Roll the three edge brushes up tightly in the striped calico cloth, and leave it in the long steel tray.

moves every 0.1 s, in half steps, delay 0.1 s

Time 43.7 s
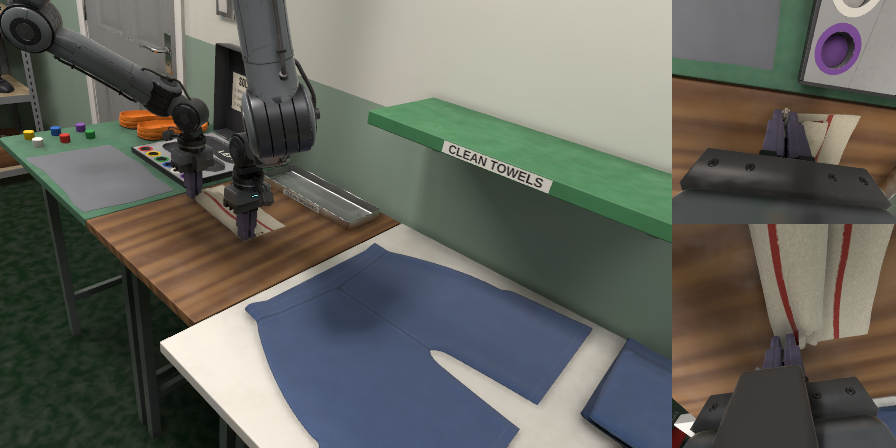C529 R460649489499600500571500571007e481552413 L418649533501600500571500570008e342550517

hold
L499500502500500500495
hold
hold
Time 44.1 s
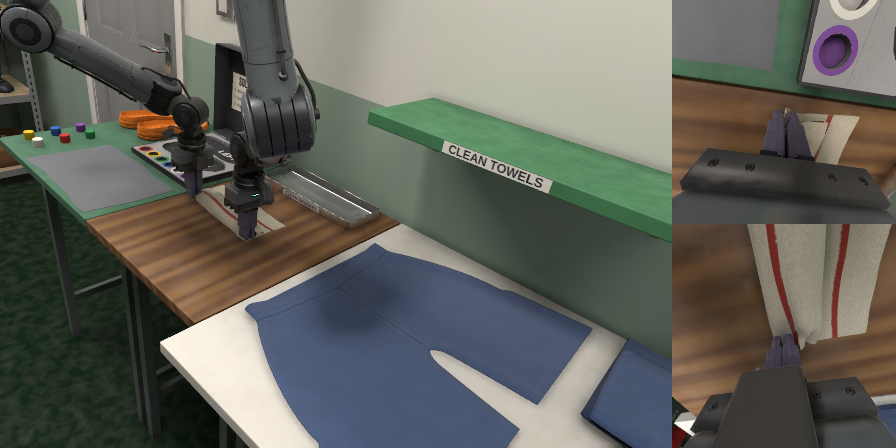C529 R460648489500600500571500571000e480552413 L418649533500600500571500570008e342550517

hold
hold
hold
hold
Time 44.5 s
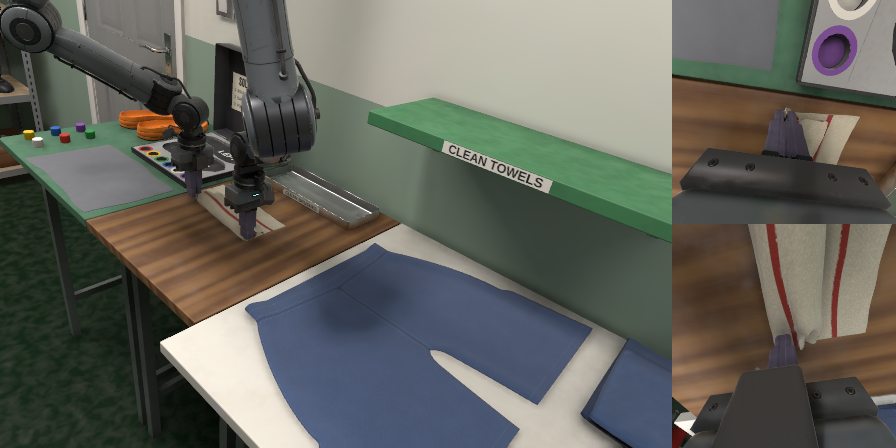C529 R460648489500600500571500571000e480552413 L418648533501600500571500570005e342550517

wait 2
R497480497500500500515
R494460495500500500530
R491454489
R488458487
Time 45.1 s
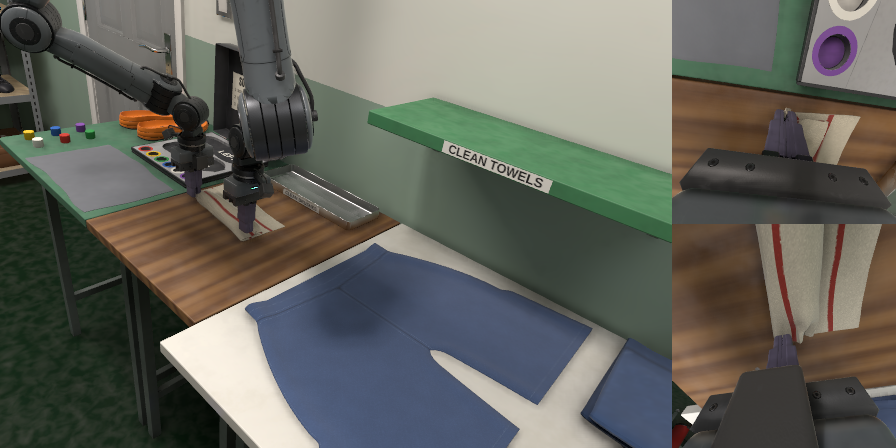C529 R459643488500600500571500571008e480552411 L418649533501600500571500570005e342550517

R492474491
hold
hold
hold
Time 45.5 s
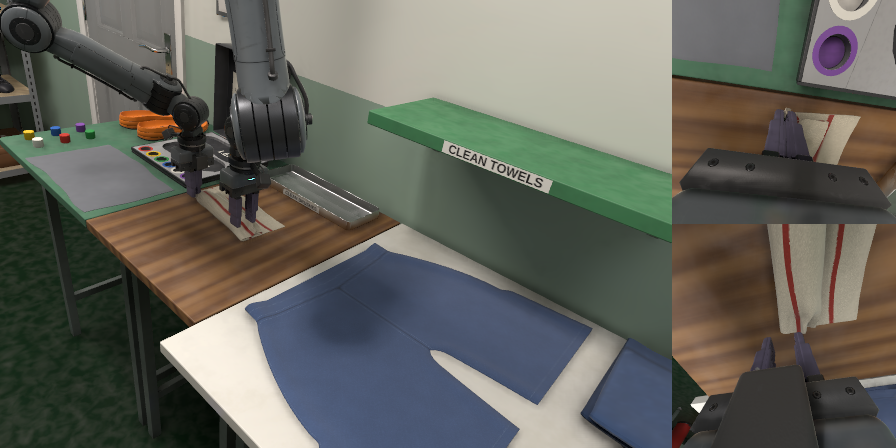C529 R458638486500600500571500571030e478552407 L418649533501600500571500570005e342550517

hold
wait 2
R491526498
R485552495
R493550496
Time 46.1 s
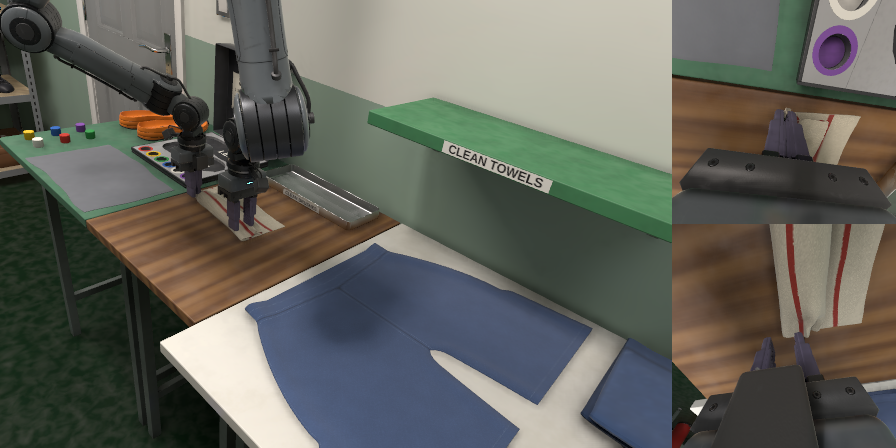C529 R457642486500600500571500571030e479552408 L418649533501600500571500570005e342550517

R498536499
R500526500
R500518500500500500492
R502512501
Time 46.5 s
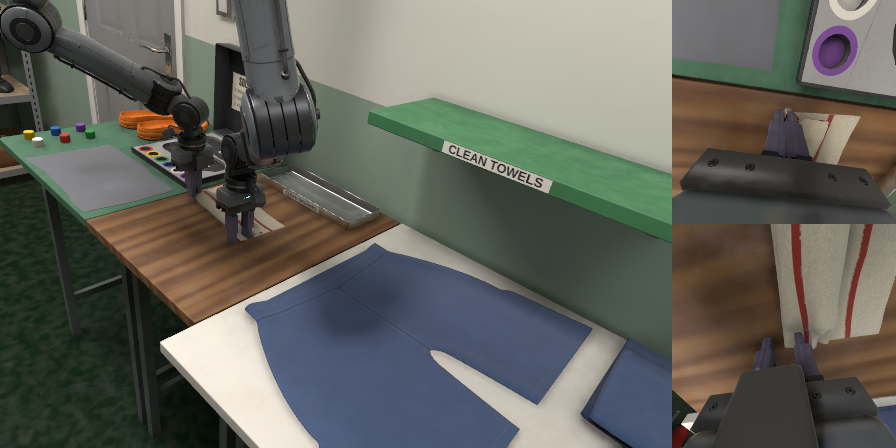C529 R456649486500600500571500571030e481552412 L418649533501600500571500570005e342550517

R505512504500500500485
R508512506
R504512501499500502491
R504512501
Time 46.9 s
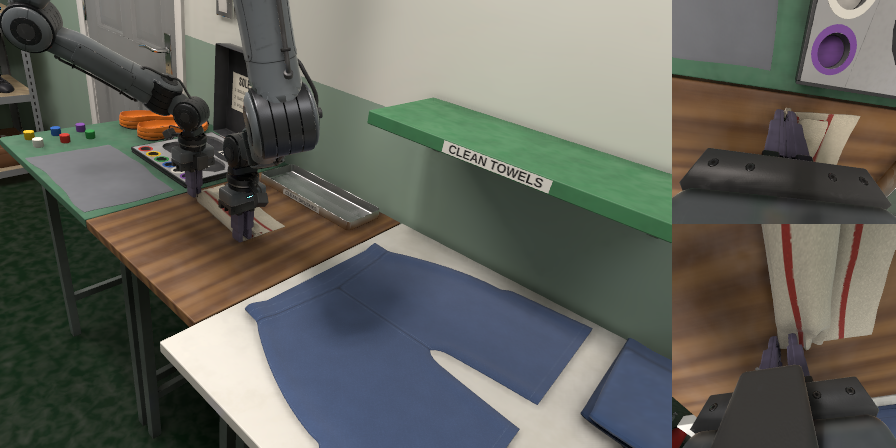C529 R458649488501600501571499570009e481552412 L419649533501600500571500570005e342550517

R503512500499500502495
R504512501
R501512498
R501512498497500500500
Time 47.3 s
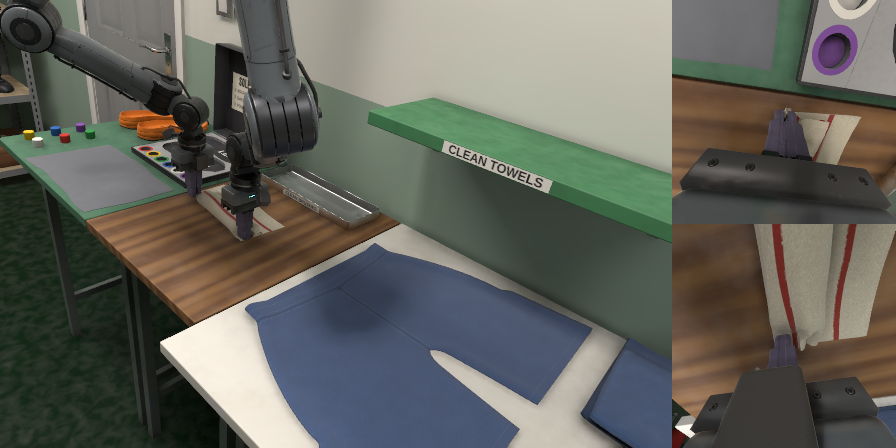C529 R459649488500600501571499571000e481552413 L418649533501600500571500570005e342550517

hold
hold
hold
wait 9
R501494498500500500516
